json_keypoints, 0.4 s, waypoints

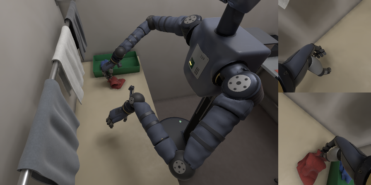R 574 -310 885, 1 0 -100, 100 6 1, 0, tips 16 40 125, 22 53 126, 8 52 126, -13 47 122, -28 48 109. L 519 80 914, 0 0 -100, -100 3 0, 52, tips 15 -13 124, 21 -80 125, 4 -80 125, -13 -81 122, -27 -83 109. Base. Camera 463 497 1636, -9 -64 -76, -99 14 0
{"right": {"points": [572.9, -310.1, 1005.5, 563.6, -310.1, 885.4, 583.6, -309.0, 885.5], "thumb": [16.2, 40.4, 125.3], "index": [21.8, 52.9, 126.1], "middle": [8.1, 51.6, 126.2], "ring": [-12.5, 46.7, 122.0], "little": [-28.0, 48.5, 109.4]}, "left": {"points": [518.8, 80.9, 1033.6, 482.7, 81.6, 913.6, 554.8, 79.2, 913.6], "thumb": [14.8, -13.1, 124.2], "index": [21.0, -80.3, 125.4], "middle": [3.8, -80.2, 125.0], "ring": [-12.7, -81.0, 121.7], "little": [-27.4, -83.2, 109.2]}, "base": [0.0, 0.0, 0.000]}

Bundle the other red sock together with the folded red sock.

{"right": {"points": [534.2, -312.6, 1003.8, 524.5, -312.5, 883.8, 544.4, -311.4, 883.9], "thumb": [20.1, 80.0, 103.7], "index": [19.0, 31.7, 115.5], "middle": [4.8, 38.3, 119.1], "ring": [-12.5, 46.6, 122.0], "little": [-27.9, 48.4, 109.4]}, "left": {"points": [518.5, 81.1, 1033.8, 482.5, 81.8, 913.8, 554.6, 79.4, 913.8], "thumb": [14.9, -13.0, 124.3], "index": [21.0, -79.9, 125.3], "middle": [3.8, -80.8, 125.0], "ring": [-12.7, -81.2, 121.7], "little": [-27.4, -83.4, 109.1]}}
